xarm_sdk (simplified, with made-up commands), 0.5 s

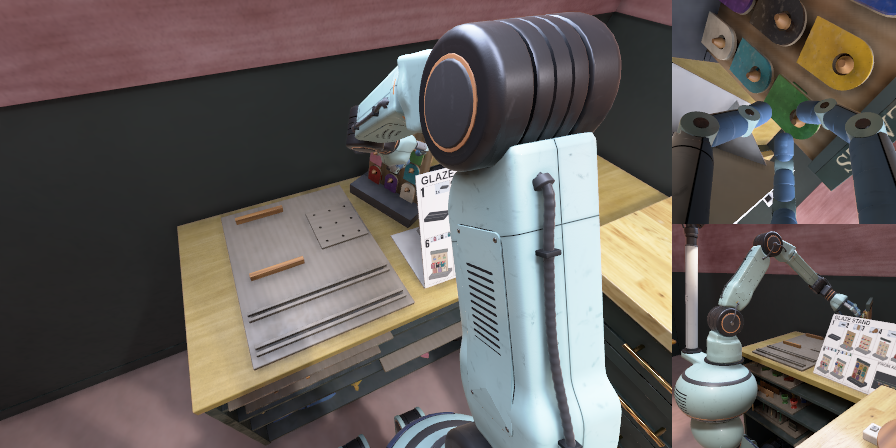R 569 -247 242, 33 -72 -62, 26 -56 79, 25, tips 0 -21 146, 18 10 147, -18 10 147. Base. Camera 45 180 697, 61 -25 -75, -38 -92 0
arm.set_servo_cartesian([569.1, -246.8, 242.4, 128.0, 0.3, 24.6])
arm.set_gripper_position(150)
arm.move_thumb(0.0, -20.5, 146.3)
arm.move_index(18.0, 10.4, 146.6)
arm.move_middle(-17.6, 10.1, 146.6)
base.move(0.0, 0.0, 0.0)

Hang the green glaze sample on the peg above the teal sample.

arm.set_servo_cartesian([577.5, -264.8, 242.3, 128.0, 0.3, 24.6])
arm.move_thumb(0.0, -20.8, 146.6)
arm.move_index(18.6, 10.8, 146.3)
arm.move_middle(-17.4, 10.1, 146.7)
base.move(0.0, -0.2, 0.0)
